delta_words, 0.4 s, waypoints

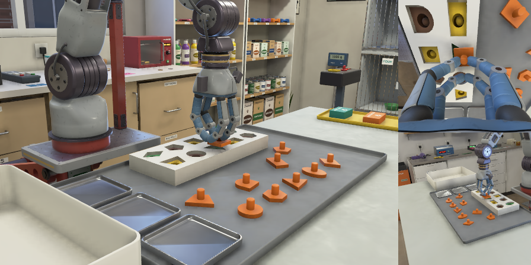R 36 242 843, 0 100 0, 76 0 -65, 9, tips 18 -13 146, 18 12 146, -18 6 144, -18 -6 144. Base. Camera 318, 0 27 96, 100 -1 0

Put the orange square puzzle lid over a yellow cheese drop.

R left 55 down 2 away 49 cw 4 close 9t500510496i500486494m500492496r500508496 B500500500
